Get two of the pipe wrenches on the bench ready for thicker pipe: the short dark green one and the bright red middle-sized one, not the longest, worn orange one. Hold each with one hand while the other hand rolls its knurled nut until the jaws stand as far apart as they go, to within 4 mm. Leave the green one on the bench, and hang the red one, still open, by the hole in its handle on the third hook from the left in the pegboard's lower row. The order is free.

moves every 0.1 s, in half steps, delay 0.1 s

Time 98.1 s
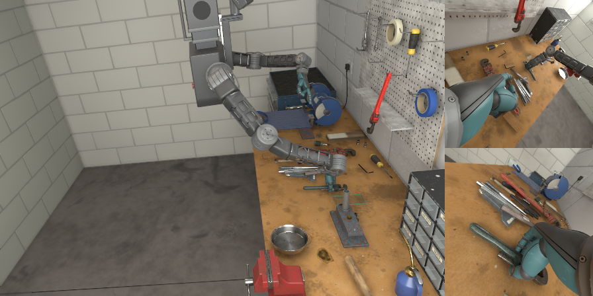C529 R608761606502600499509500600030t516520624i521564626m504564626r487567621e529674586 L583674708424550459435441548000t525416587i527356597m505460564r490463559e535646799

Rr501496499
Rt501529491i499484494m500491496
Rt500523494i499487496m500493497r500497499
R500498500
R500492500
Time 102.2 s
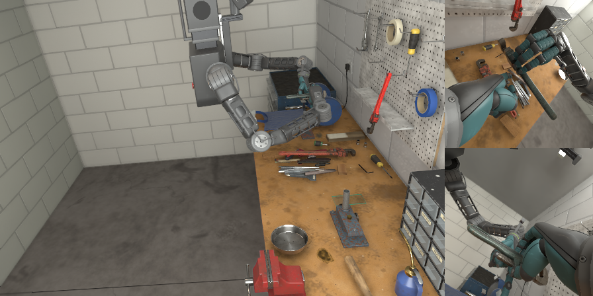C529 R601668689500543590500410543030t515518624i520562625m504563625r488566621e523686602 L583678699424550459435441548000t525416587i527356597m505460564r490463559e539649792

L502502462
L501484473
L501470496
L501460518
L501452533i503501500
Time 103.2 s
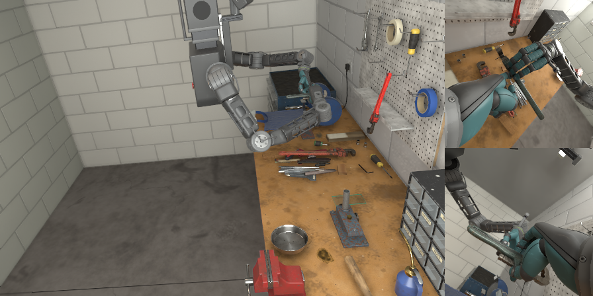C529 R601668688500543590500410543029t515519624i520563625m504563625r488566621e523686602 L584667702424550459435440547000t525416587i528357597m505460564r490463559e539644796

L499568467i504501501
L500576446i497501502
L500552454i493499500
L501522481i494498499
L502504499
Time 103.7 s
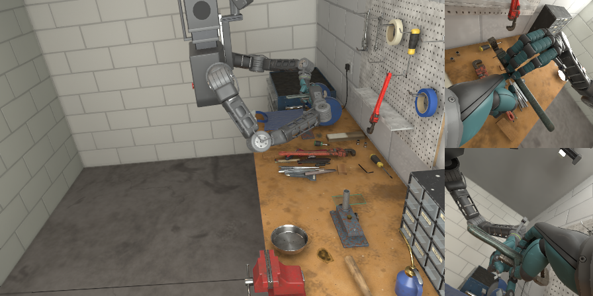C529 R601669689500543590500410543030t515518624i520563625m504563625r488566621e523686602 L583680694424550459435441548000t525416587i528357598m505460564r490463559e540649790

hold
L500500500i500500499
L501494496i500499498
Ri500485495r499498500 L502484485
L501472487i500496495
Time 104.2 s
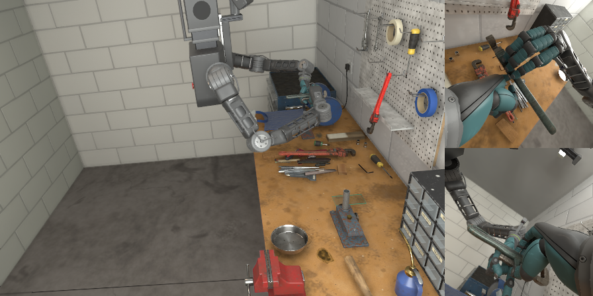C529 R601668689500543590500410543030t515518624i521563625m504563625r488566621e523686602 L583679693424550459435441548000t525416587i526358599m505460564r490463559e540649789

L500464508
L501456527
Rr501496499 L501452535i504499498
L501454535i507497494
L502454537i510496493
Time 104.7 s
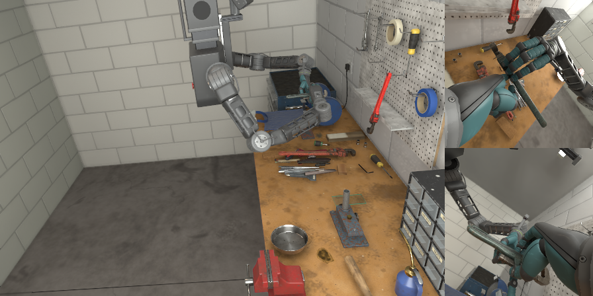C529 R601668688500543590500410543029t515519624i521563625m504564625r487567622e523686602 L583671698424550459435440547000t525416587i524355595m505460564r490463559e540646793

L502478529i512496493
L501514512i511496493
L500554484i509496493e498518492
L501576452i502496492e507526471
L500562442i493497495
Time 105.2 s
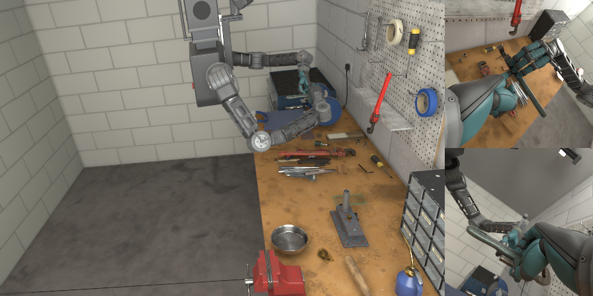C529 R601669689500543590500410543030t514519624i521563625m504564625r488566621e523686602 L584675698424550459435441548000t525416587i536351588m505460564r490463559e539647793

L499524451i491501502
L500486479i494503504
L502464508i497502504
L501456527i501499499
L500452537i505497495
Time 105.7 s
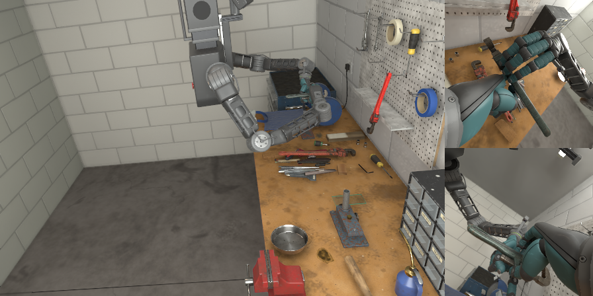C529 R601668688500542591500409542029t515519624i521563626m504564625r488566621e523686602 L583675694424550459435440547000t525416587i524354594m505460564r490463559e540647791

L500454537i508497495
L500454537i511497494
L501476527i512497493
L501514512i511497492
L502552485i508497493
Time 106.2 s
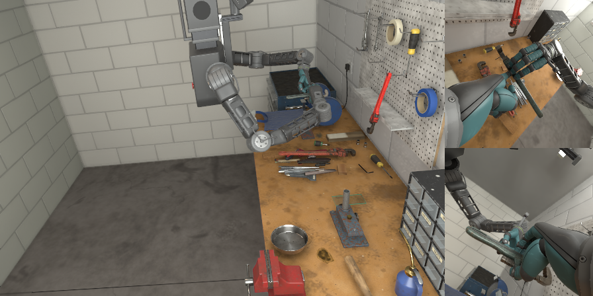C529 R601668688501543590500410543030t514519624i521563626m504564625r488567621e523686602 L583667702424550459435440547000t525416587i530352590m505460564r490463559e538645795

L502576454i502496493
Rt504533491 L500562440i492496494e513522463
L499522451i491501503
L501482481i494505508
L501464510i497507510
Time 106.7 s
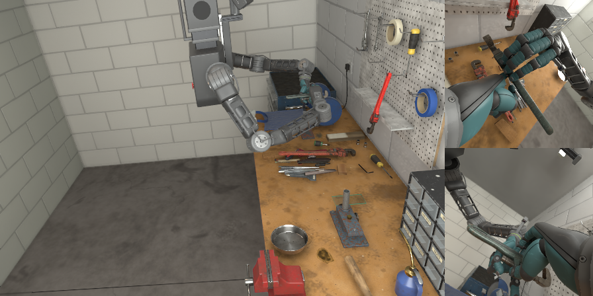C529 R601668688500543591500409543030t515518624i521563625m504563625r488566621e523686602 L583678692424550459435440548000t525416587i527350588m505460564r490463559e541649789

L501456527i500508510
L501452535i502511511
L500454537i506510510
L500454537i509507506
L500476529i511500500
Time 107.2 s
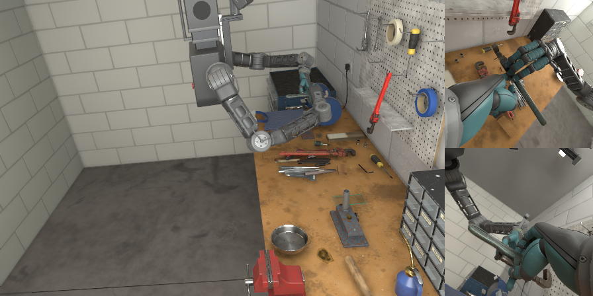C529 R601668688500542591500409542029t516519624i521563626m504563625r488566621e523686602 L583669699424550459435440547000t525416587i524363603m505460564r490463559e539645794

L501514512i512494493
L500554484i508490489
L499576452i502488484
L500562440i494495494
L501524450i492500501e515506471
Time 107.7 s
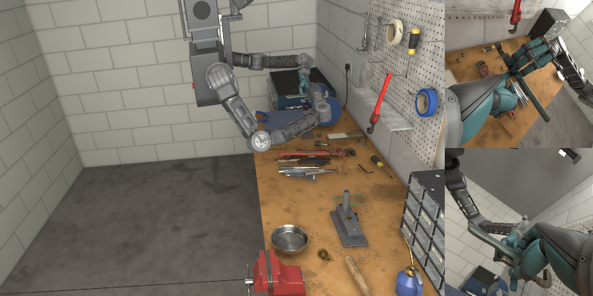C529 R601669689500543590500410543030t516518625i521562625m504563625r488566621e523686602 L583678695424550459435441548000t525416587i532353592m505460564r490463559e540650790

L503484481
L501464510i497498497
L499456527i500497495
Rt501533490 L501452535i504496493
L502454537i508496493
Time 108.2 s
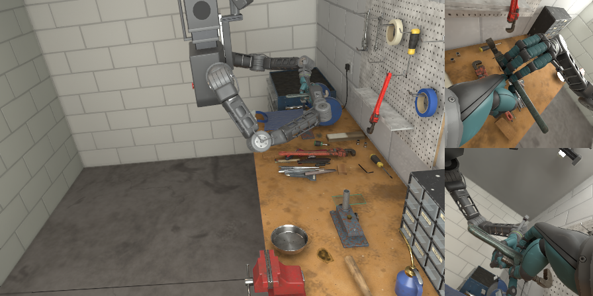C529 R601668688500543591500409543029t516519625i521563626m504563625r488566621e523686602 L583673696424550459435440547000t525416587i523353593m505460564r490463559e540646792

L502454537i512496493
L502476529i514497493
L501516512i514497493
L500554485i512498494
L502578454i506498495
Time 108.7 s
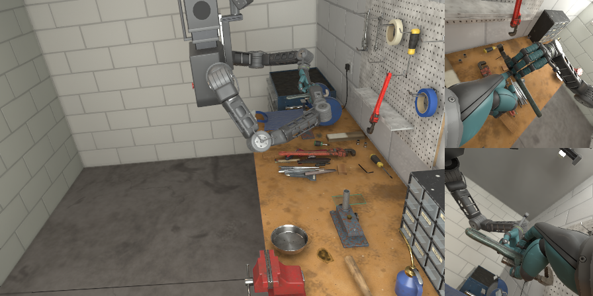C529 R601669688501543590500410543030t514518624i521562625m504564625r488567621e523686602 L583671701424550459435440547000t525416587i536350587m505460564r490463559e538646795

L502568446i494501502
L501538465i485507511
L500510492i485510513
Li494506508
Li501501501
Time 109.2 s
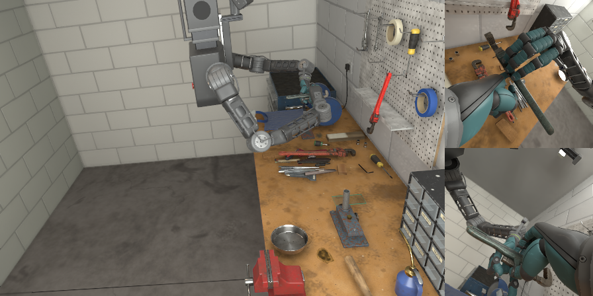C529 R601669689500543590500410543030t514518625i521562625m504564625r488566621e523686602 L583680694424550459435441548000t525416587i523358597m505460564r490463559e540650790

Rt504534490i499486495m500493498 L501500498i504498499
L501490489
L502480483i501500500e510486493
L501468498
L501460518
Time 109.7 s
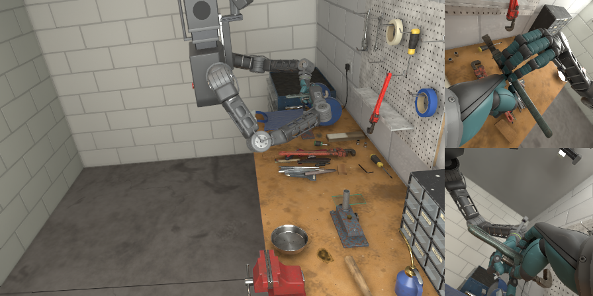C529 R601668688500542591500409542029t515519625i521563626m504563626r488566621e523686602 L583678692424550459435440547000t525416587i525357597m505460564r490463559e541648789

L501452533i504500499
L502452537i506500499
L502454537i509500499
L502460537i510500499
L502484537i511500500
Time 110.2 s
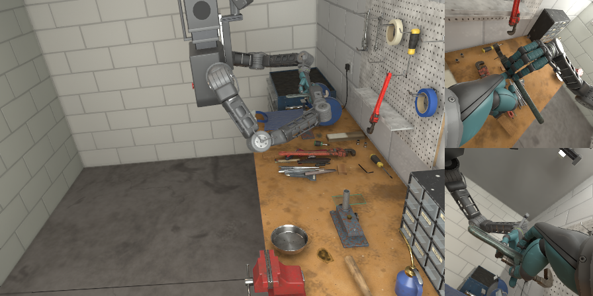C529 R601668688500543590500410543029t516519625i521563626m504564626r488566621e523686602 L583668700424550459436440547000t525416587i526357596m505460564r490463559e539644795

L501512535i509503503
L501528533i504504505
L500528529i495502503
Rt501533490i500485495m501492497 L501516518i492498499
Li493497497
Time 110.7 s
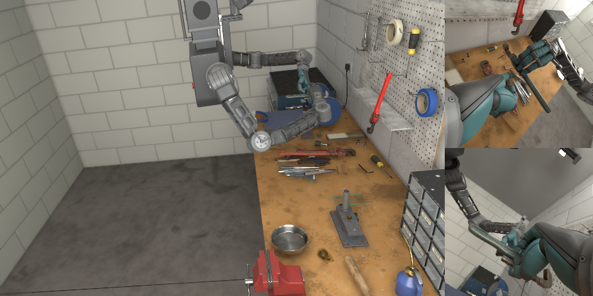C529 R601669689500543590500410543030t516519625i521563626m504564626r488566621e523686602 L584670708424550459435441548000t525416587i532360600m505460564r490463559e535646799

hold
hold
L500502515
R501498498 L500504531
R501506489 L500508560
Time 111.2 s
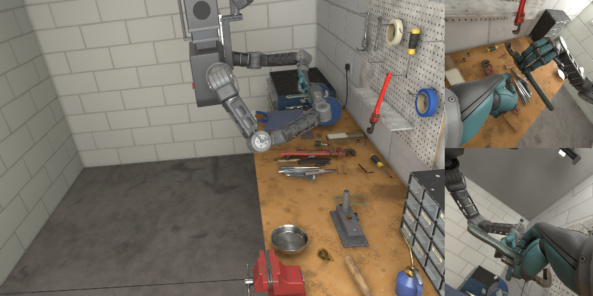C529 R601668689500543590500410543030t515519625i522563626m504564626r488566621e523686602 L583671711424550459435441548000t525416587i527357597m505460564r490463559e534646800

R502518477498500501500 L500510581e468492540
R505538465490502501500 L501512593e464490543
R508554461480502501500 L500512591e465490539
R511568466467504501500 L501510570
R514574475461504500500 L501506549
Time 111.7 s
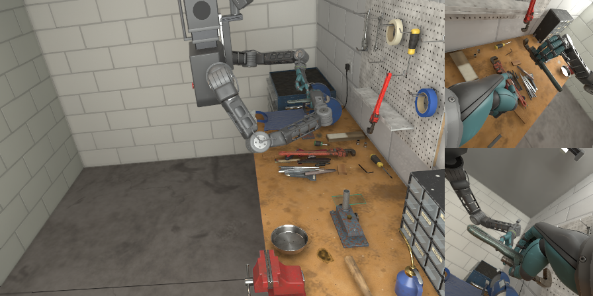C529 R602680681501554584502416554030t515519625i522563626m504564626r488566622e522685597 L583674732424550459435441548000t525416587i527357597m505460564r490463559e526644810

R516578483457504502500 L501502525
R517580485455504502500
R519578484454506500500 L500500500
R519580484454506500500e522476482
R517578487455506502500e525476487
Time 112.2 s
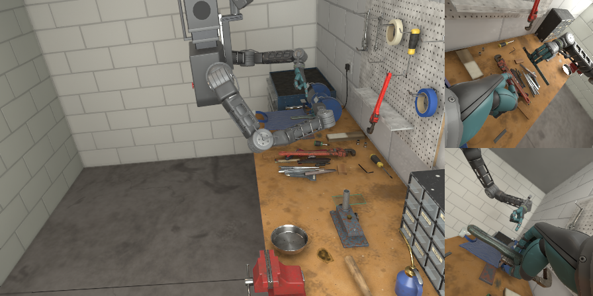C529 R606699677503579561505439579030t515519625i522563626m504564626r488566622e526679592 L583674735424550459435441548000t525416587i527357597m505460564r490463559e525644811

R517580487455504502500e528480494
R517578487455504502500e528484503
R517580487454506500500e527486509
R518580489454506500500e530486517
R518580491456504500500e530490525
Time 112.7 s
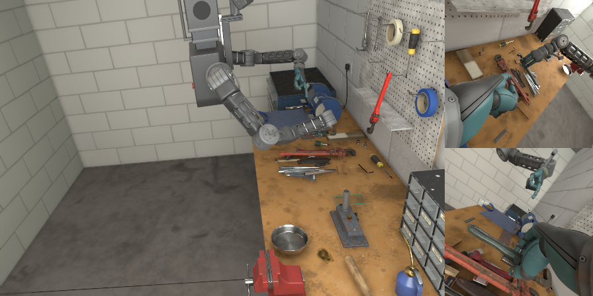C529 R610721673503596527510473596030t515519625i522563626m504564626r488566622e533676593 L583674735424550459435441548000t525416587i527357597m505460564r490463559e525644811

R516578491463504500500e527496530
R512576492469504500500e521500531
R507574494480502501500e512506530
R503570497490500501500e506512529
R502564499e499514527
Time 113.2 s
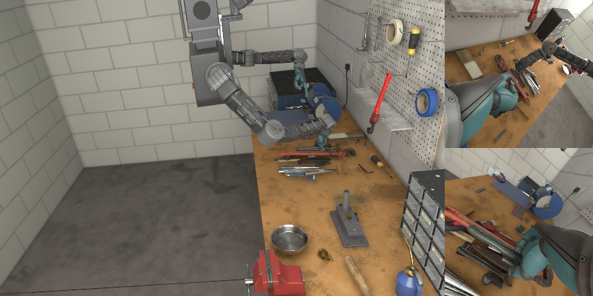C529 R613742670502600500513499599030t515519625i522563626m504564626r488567622e538676601 L583674735424550459435441548000t525416587i527357597m505460564r490463559e525644811

R500558500e499512527
R501544502e500508521
R500528500
R502510499499500498500
hold
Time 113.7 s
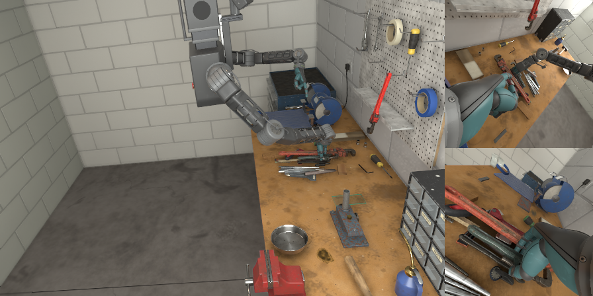C529 R613755671502600500513500599030t516519625i522564626m504564626r488567622e537678606 L583674735424550459435441548000t525416587i527357597m505460564r490463559e525644811

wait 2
R500496500
hold
R500498500
R502502499
R502506499
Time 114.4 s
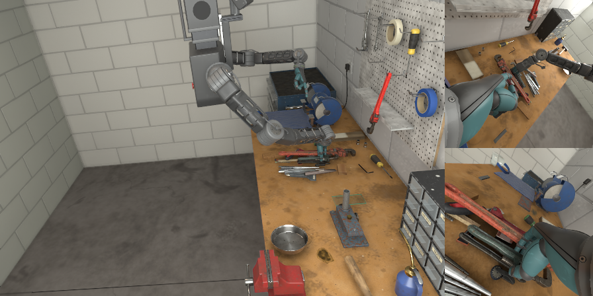C529 R613755670503600500513500599030t516519625i522563626m504564626r488567622e537679606 L583674735424550459435441548000t525416587i527357597m505460564r490463559e525644811

R502508499
R502508501
R501508502
R501508502
R499512498
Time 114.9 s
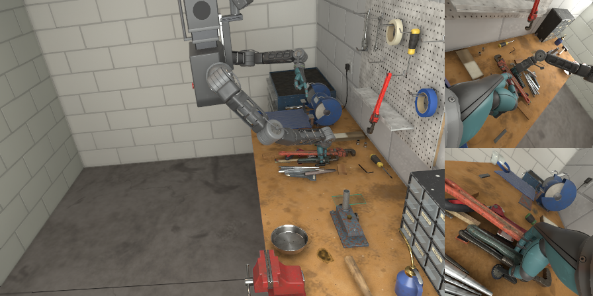C529 R613758671503600500513499599029t515519625i522563626m504564626r488567622e538679608 L583674735424550459435441548000t525416587i527357597m505460564r490463559e525644811

R500496500
R498496499
R498496499
hold
hold
hold
